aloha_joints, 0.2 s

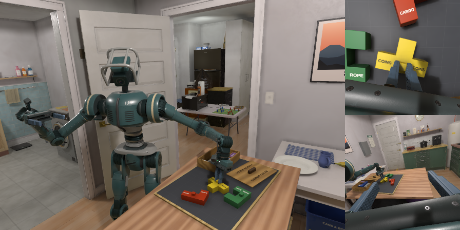R joints 36 43 1 107 -59 76 -40, 442 -191 428, 17 98 -7, 98 -17 3, 110. L joints -39 48 52 95 -109 92 -68, 230 593 59, 16 -15 -98, -67 -74 0, 16. Torso joints 493. Base. Camera 1216 635 685, -93 -26 -26, -26 97 -5
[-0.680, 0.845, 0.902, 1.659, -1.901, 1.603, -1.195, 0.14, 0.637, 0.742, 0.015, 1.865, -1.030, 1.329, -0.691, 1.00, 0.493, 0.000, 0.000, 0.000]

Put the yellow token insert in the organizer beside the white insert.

[-0.741, 0.776, 1.031, 1.772, -1.907, 1.666, -1.056, 0.07, 0.634, 0.743, 0.018, 1.866, -1.029, 1.329, -0.692, 1.00, 0.493, 0.000, 0.000, 0.000]
